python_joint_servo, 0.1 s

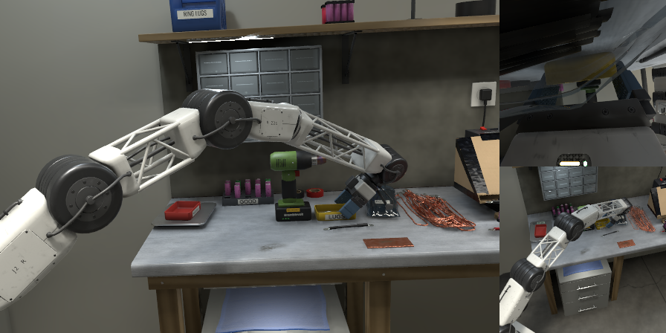R joints 9 54 9 51 26 104 34, 1102 -90 29, -50 50 -71, -71 -70 0, 90. Camera -94 -948 504, 67 71 -22, 72 -69 -5
arm.servo_j([0.156, 0.948, 0.153, 0.884, 0.445, 1.807, 0.592])
arm.gripper.move(0.090)

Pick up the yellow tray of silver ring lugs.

arm.gripper.move(0.086)
